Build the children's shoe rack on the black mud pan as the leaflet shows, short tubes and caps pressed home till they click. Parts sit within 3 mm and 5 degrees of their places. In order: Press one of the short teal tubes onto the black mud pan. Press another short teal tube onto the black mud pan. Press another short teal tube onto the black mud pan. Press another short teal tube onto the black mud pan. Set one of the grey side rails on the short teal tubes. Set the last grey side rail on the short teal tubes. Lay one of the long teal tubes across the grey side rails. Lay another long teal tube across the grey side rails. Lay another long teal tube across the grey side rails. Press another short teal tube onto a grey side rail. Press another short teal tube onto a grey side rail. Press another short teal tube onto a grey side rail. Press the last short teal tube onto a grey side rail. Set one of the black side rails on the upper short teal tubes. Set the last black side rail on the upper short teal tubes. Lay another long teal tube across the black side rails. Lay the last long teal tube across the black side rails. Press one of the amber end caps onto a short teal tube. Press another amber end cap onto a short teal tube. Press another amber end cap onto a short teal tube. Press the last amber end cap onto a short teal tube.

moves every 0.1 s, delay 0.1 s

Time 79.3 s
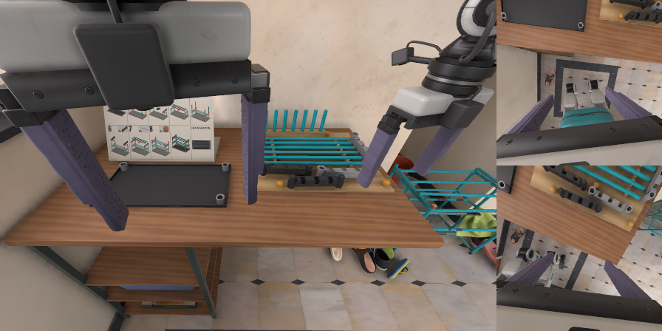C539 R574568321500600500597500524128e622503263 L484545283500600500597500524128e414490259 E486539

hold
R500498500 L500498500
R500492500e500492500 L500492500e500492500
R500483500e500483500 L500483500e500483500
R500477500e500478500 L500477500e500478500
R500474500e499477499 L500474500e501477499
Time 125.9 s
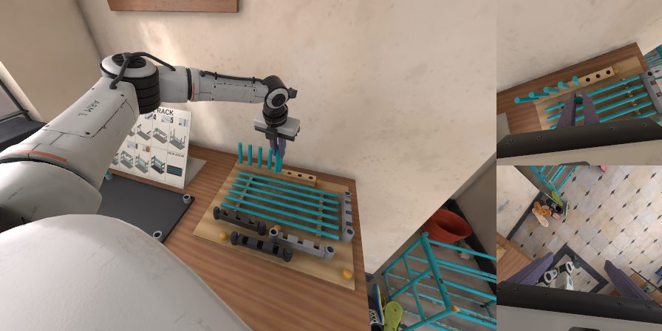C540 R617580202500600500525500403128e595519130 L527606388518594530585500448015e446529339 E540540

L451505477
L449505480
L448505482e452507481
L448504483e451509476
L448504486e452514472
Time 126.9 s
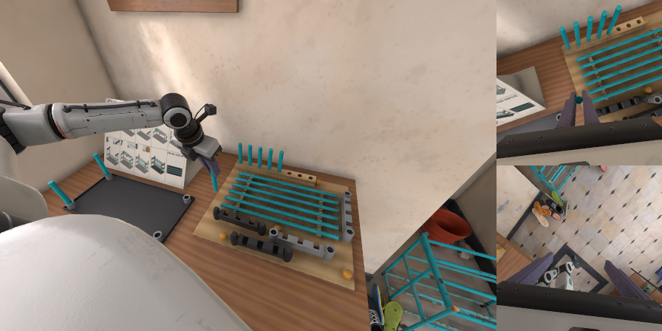C540 R617581202500600500525500403128e595519130 L470610370518594530585500447015e392542313 E540540

L456504496
L463504498
L472506498
L481507499e494508486
L490505500
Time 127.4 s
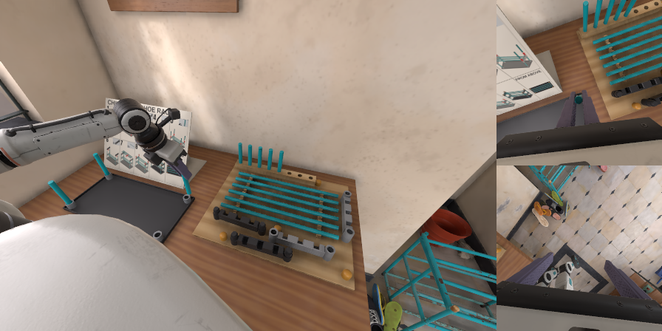C540 R617581202500600500525500403128e595519130 L448613368518594529585500447015e382548296 E540540

hold
hold
hold
L500505500
L500510501500500499500
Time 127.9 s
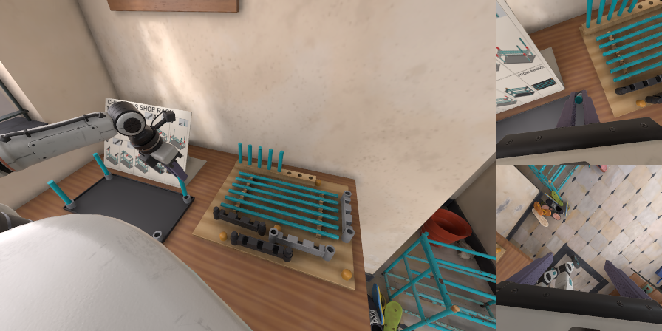C540 R617580202500600500525500403128e595519130 L445614368518594530585500447015e381550295 E540540

L500511501
L500511500
L500511500
L500510500
L500510500
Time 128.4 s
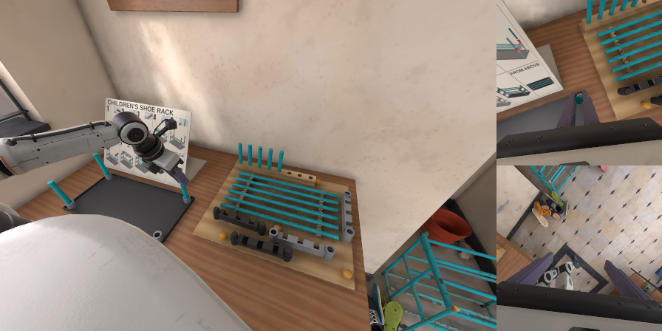C540 R617580202500600500525500403128e595519130 L445620369518594530585500448015e381549295 E540540

L500510500
L500510500
L500512500
hold
hold
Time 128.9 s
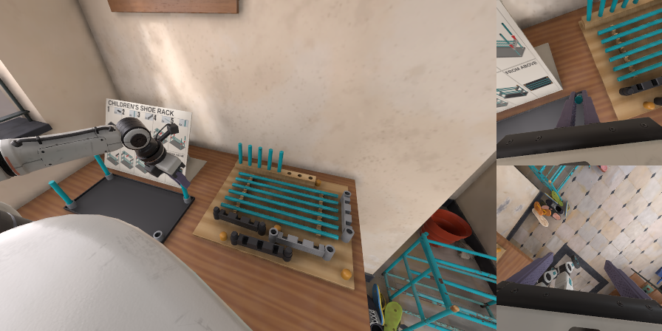C540 R617581202500600500525500403128e595519131 L446623369518594530585500448015e381548296 E540540

L499506500
L500501500500500500512
L500500500
hold
hold
